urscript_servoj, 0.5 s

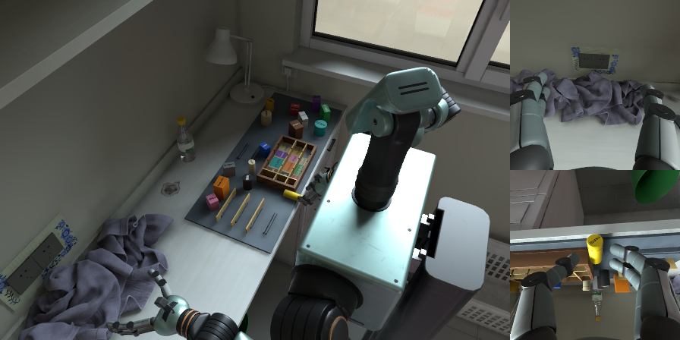R joints -62 66 118 -16 -26 -9, 282 -424 63, 57 -1 -82, 2 100 0, 42, tips 0 -30 146, 12 29 147, -12 29 147. L joints -29 6 138 -3 -31 98, 481 246 316, 98 0 -19, 0 -100 0, 126, tips 0 75 145, 12 -74 147, -12 -74 147. Torso joints 810. Base. Camera 42 474 1210, 30 -60 -74, -90 -44 -1
servoj([-1.0906, 1.1499, 2.0548, -0.2869, -0.4561, -0.1528]) # right
rq_move(170) # right
set_thumb([0.000, -0.030, 0.146]) # right
set_index([0.012, 0.029, 0.147]) # right
set_middle([-0.012, 0.029, 0.147]) # right
servoj([-0.4994, 0.0992, 2.4090, -0.0529, -0.5326, 1.7129]) # left
rq_move(0) # left
set_thumb([0.000, 0.075, 0.145]) # left
set_index([0.012, -0.074, 0.147]) # left
set_middle([-0.012, -0.074, 0.147]) # left
set_torso([0.810])
set_base([0.000, 0.000, 0.0000])

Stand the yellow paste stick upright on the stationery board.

servoj([-0.9062, 0.9153, 1.9607, 0.0703, -0.4420, -0.7062]) # right
rq_move(179) # right
set_thumb([0.000, -0.028, 0.146]) # right
set_index([0.012, 0.027, 0.147]) # right
set_middle([-0.012, 0.027, 0.147]) # right
servoj([-0.4983, 0.0984, 2.4080, -0.0522, -0.5330, 1.7116]) # left
